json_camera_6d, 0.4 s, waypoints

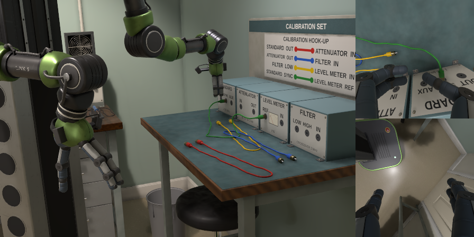R -191 137 863, 25 96 13, 86 -16 -49, 126, tips 0 -75 146, 12 74 147, -12 74 147. L 165 -92 1666, 9 97 24, 3 -24 97, 26, tips 0 22 130, 12 -21 131, -12 -21 131. Base. Camera 1257, -5 -97 -24
{"right": {"position": [-0.191, 0.137, 0.863], "rotation": [0.452, -0.236, 0.860, 0.856, -0.156, -0.493], "gripper": 0.126, "thumb": [0.000, -0.075, 0.146], "index": [0.012, 0.074, 0.147], "middle": [-0.012, 0.074, 0.147]}, "left": {"position": [0.165, -0.092, 1.666], "rotation": [-0.995, 0.083, 0.056, 0.034, -0.242, 0.970], "gripper": 0.026, "thumb": [0.000, 0.022, 0.130], "index": [0.012, -0.021, 0.131], "middle": [-0.012, -0.021, 0.131]}, "base": [0.000, 0.000, 0.000]}

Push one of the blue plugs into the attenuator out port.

{"right": {"position": [-0.190, 0.137, 0.863], "rotation": [0.451, -0.237, 0.860, 0.856, -0.157, -0.492], "gripper": 0.126, "thumb": [0.000, -0.075, 0.146], "index": [0.012, 0.074, 0.147], "middle": [-0.012, 0.074, 0.147]}, "left": {"position": [0.203, -0.055, 1.503], "rotation": [-0.891, -0.018, 0.454, 0.445, -0.238, 0.863], "gripper": 0.026, "thumb": [0.000, 0.022, 0.130], "index": [0.012, -0.021, 0.131], "middle": [-0.012, -0.020, 0.131]}, "base": [0.000, 0.000, 0.000]}
